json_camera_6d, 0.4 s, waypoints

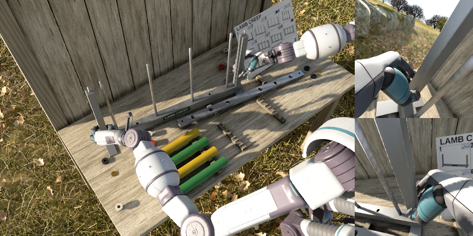R 312 -233 1668, -54 68 50, -38 -72 58, 23, tips 22 35 153, 33 78 155, 6 80 154. L -337 49 1495, -30 -25 92, 92 -33 21, 23, tips 21 -34 153, 33 -79 154, 9 -78 153. Base. Camera 1326, -4 -60 -80
{"right": {"position": [0.312, -0.233, 1.668], "rotation": [-0.752, -0.121, -0.648, -0.380, -0.724, 0.576], "gripper": 0.023, "thumb": [0.022, 0.035, 0.153], "index": [0.033, 0.078, 0.155], "middle": [0.006, 0.080, 0.154]}, "left": {"position": [-0.337, 0.049, 1.495], "rotation": [-0.252, -0.910, -0.328, 0.919, -0.331, 0.213], "gripper": 0.023, "thumb": [0.021, -0.034, 0.153], "index": [0.033, -0.079, 0.154], "middle": [0.009, -0.078, 0.153]}, "base": [0.000, 0.000, 0.000]}

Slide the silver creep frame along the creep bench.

{"right": {"position": [0.284, -0.242, 1.676], "rotation": [-0.748, -0.109, -0.654, -0.391, -0.725, 0.568], "gripper": 0.009, "thumb": [0.029, 0.075, 0.137], "index": [0.029, 0.051, 0.143], "middle": [0.007, 0.066, 0.148]}, "left": {"position": [-0.361, 0.044, 1.499], "rotation": [-0.257, -0.909, -0.328, 0.916, -0.338, 0.218], "gripper": 0.009, "thumb": [0.025, -0.073, 0.138], "index": [0.031, -0.059, 0.147], "middle": [0.008, -0.061, 0.146]}, "base": [0.000, 0.000, 0.000]}
